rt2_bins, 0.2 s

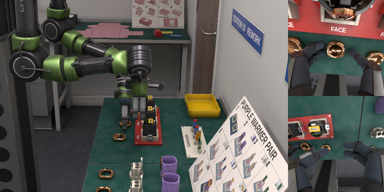R 394 -170 128, 0 3 -100, 1 -100 -3, 33, tips 0 -26 130, 12 24 131, -12 24 131. L 337 6 17, 0 1 -100, 1 -100 -1, 65, tips 0 43 146, 12 -38 146, -12 -39 146. Base. Camera 410 -1378 706, 0 92 -39, 100 1 1

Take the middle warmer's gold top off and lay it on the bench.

0 128 128 128 128 128 128 188 128 128 128 128 128 128 128 128 128 128 128 136 128 128 128 119 128 128 128 128 128 128 128 128 128 128 128 128
